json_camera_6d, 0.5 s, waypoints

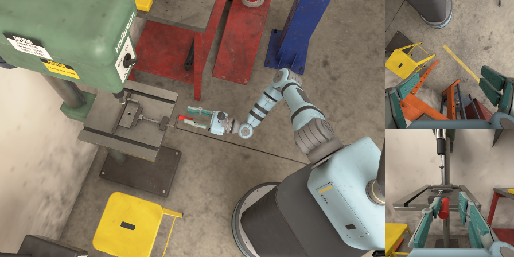R -11 -51 1265, -96 -24 11, 27 -90 35, 39. L 113 622 766, 0 37 93, 47 82 -32, 120. Camera 2156, 0 -37 -93
{"right": {"position": [-0.011, -0.051, 1.265], "rotation": [-0.014, -0.370, -0.929, 0.266, -0.897, 0.353], "gripper": 0.039}, "left": {"position": [0.113, 0.622, 0.766], "rotation": [0.881, -0.442, 0.171, 0.474, 0.819, -0.324], "gripper": 0.120}}

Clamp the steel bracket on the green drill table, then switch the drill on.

{"right": {"position": [-0.008, -0.038, 1.337], "rotation": [-0.004, -0.367, -0.930, 0.287, -0.892, 0.350], "gripper": 0.038}, "left": {"position": [0.113, 0.622, 0.765], "rotation": [0.881, -0.441, 0.172, 0.473, 0.819, -0.326], "gripper": 0.120}}
